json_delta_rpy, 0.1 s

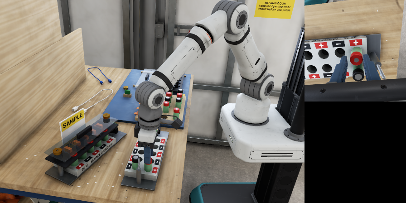R 527 348 84, 0 0 -100, 22 98 0, 31. Camera 550 1066 667, -4 -88 -47, -100 3 2

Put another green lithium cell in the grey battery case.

{"arm": {"position": {"x": -6.1, "y": -14.9, "z": 14.1}, "grip": 0.38}}
